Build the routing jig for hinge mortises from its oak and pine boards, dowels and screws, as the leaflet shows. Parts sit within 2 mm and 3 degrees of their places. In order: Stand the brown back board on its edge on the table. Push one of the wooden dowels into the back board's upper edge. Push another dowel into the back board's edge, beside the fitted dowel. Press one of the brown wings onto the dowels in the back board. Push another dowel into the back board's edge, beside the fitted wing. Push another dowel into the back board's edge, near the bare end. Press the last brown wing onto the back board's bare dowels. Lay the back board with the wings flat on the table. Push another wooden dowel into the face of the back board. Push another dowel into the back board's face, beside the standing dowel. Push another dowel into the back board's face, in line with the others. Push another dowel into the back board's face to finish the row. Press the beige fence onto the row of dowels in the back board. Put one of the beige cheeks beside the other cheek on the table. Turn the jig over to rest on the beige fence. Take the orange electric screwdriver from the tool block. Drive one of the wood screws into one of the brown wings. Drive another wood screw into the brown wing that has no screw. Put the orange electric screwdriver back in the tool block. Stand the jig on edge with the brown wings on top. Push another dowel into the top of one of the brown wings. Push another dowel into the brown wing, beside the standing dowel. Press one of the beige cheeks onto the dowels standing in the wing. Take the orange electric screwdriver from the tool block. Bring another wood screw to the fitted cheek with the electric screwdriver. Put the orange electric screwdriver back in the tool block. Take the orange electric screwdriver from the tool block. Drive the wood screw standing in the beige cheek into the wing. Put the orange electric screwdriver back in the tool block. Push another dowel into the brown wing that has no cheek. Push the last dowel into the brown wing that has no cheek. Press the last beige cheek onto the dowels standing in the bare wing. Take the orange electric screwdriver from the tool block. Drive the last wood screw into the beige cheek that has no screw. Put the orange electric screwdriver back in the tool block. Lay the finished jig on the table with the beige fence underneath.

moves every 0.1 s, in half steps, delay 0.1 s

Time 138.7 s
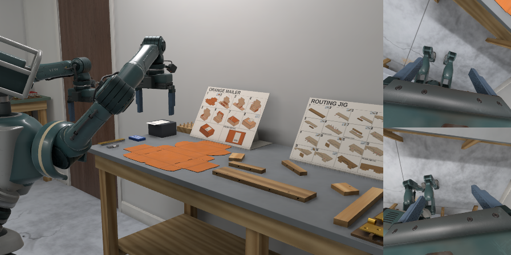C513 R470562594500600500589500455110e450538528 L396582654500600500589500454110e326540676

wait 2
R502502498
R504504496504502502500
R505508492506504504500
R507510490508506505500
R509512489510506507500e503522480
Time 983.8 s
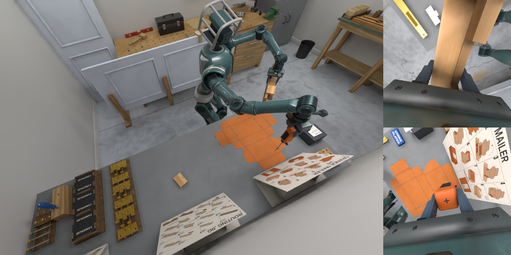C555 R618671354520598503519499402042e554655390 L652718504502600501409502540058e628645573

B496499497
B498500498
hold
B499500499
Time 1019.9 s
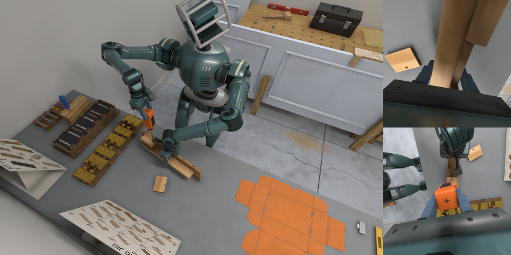C553 R454691410519598489461498408042e404650477 L478755383498600497561503579058e547669387

hold
R497526501
hold
hold
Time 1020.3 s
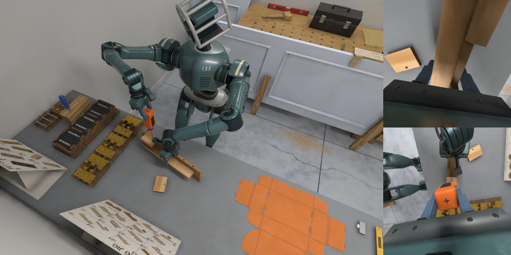C553 R454691410519598489461497408042e404650477 L478755383498600497561503579058e547669387

hold
hold
hold
hold
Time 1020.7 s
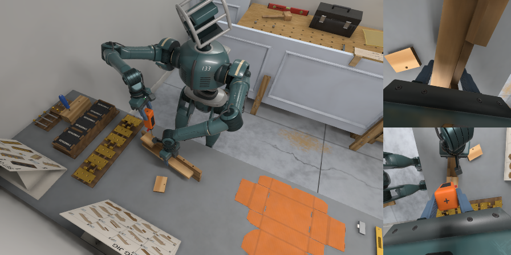C553 R454691410519598489461498408042e404650477 L478755383498600497561503579058e547669387

hold
hold
hold
hold
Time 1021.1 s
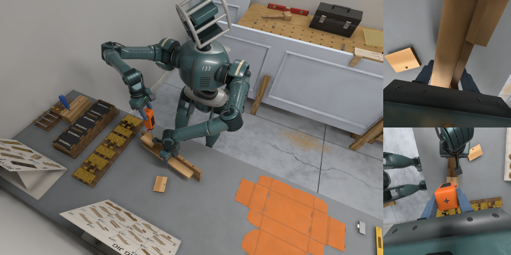C553 R454691410519598489461498408042e404650477 L478755383498600497561503579058e547669387

R499530502
R499534502
hold
hold
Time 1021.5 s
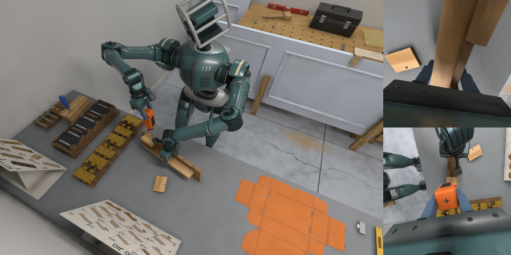C553 R454691410519598489461497408042e404650478 L478755383498600497561503579058e547669387

hold
R498534499
hold
hold
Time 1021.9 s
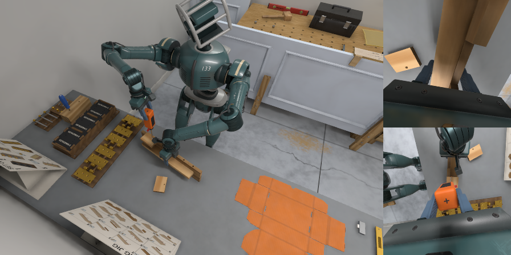C553 R454691410519598489461497408042e404650477 L478755383498600497561503579058e547669387

hold
hold
hold
hold
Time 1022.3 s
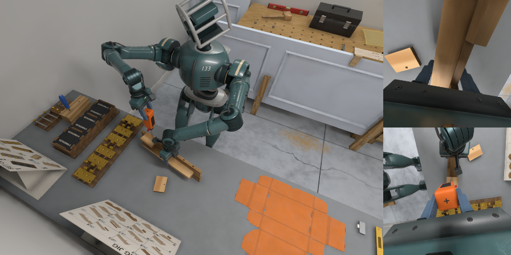C553 R454691410519598489461497408042e404650477 L478755383498600497561503579058e547669387

hold
hold
hold
hold
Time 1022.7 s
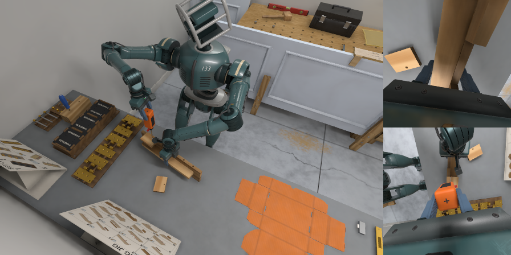C553 R454691410519598489461497408042e404650477 L478755383498600497561503579058e547669387

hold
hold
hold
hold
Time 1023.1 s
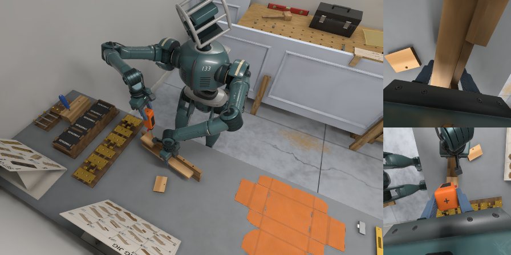C553 R454691410519598489461497408042e404650477 L478755383498600497561503579058e547669387

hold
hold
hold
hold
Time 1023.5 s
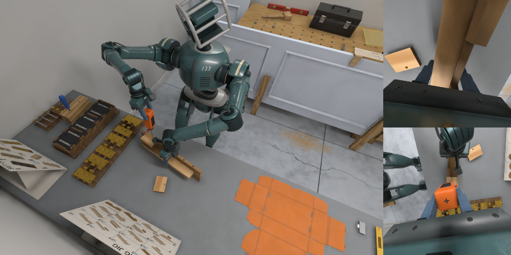C553 R454691410519598489461497408042e404650477 L478755383498600497561503579058e547669387

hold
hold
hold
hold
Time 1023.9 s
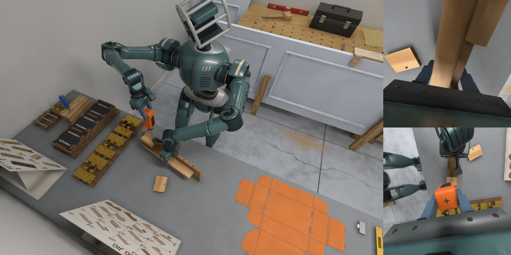C553 R454691410519598489461497408042e404650477 L478755383498600497561503579058e547669387

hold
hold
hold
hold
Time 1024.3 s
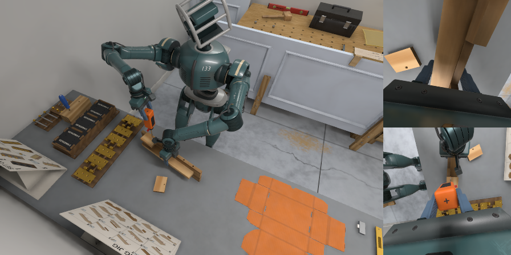C553 R454691410519598489461497408042e404650477 L478755383498600497561503579058e547669387

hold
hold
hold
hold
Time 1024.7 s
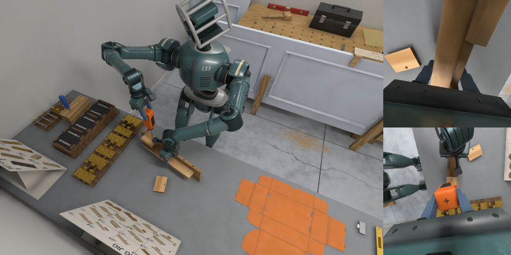C553 R454691410519598489461497408042e404650477 L478755383498600497561503579058e547669387

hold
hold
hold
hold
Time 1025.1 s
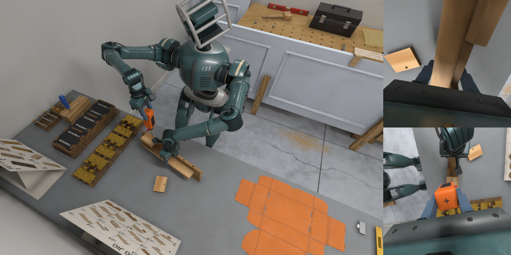C553 R454691410519598489461498408042e404650477 L478755383498600497561503579058e547669387

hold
R497528501
R497522501
R498516499
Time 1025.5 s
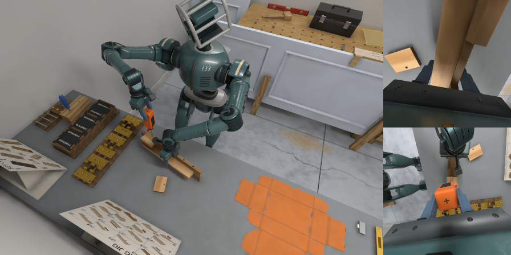C553 R454691410519598490461498408042e404650477 L478755383498600497561503579058e547669387

R498510499
R497506501
R499500502
R499496502
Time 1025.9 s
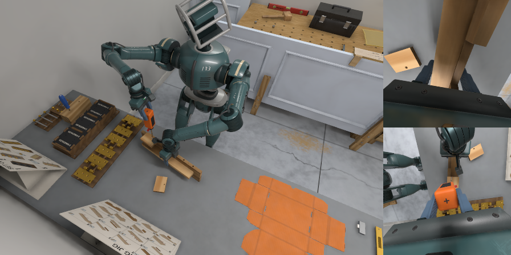C553 R454691410519598491461499408042e404650477 L478755383499600498561503579058e547669387

R500488500
R503472503 L502508501
R509462510
R516466518
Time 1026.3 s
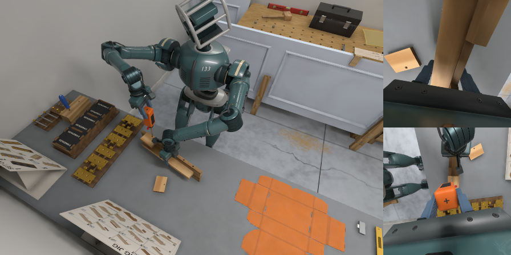C553 R454687411519598492461500408042e405649477 L478755383499600498561503579058e547669387

R519476521
R513488516
hold
L502508501498500499500
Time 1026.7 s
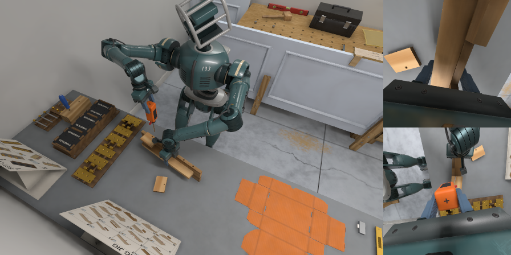C553 R457683414519598492461500408042e405646478 L478755383499600498561503579058e547669387

hold
hold
hold
hold
hold
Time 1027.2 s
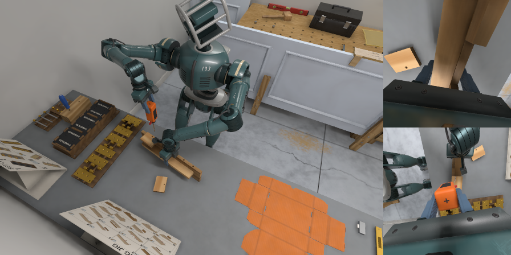C553 R457683414519598492461500408042e405646478 L478755383499600498561503579058e547669387

hold
hold
R497472501500504500500
R489448506502510501500
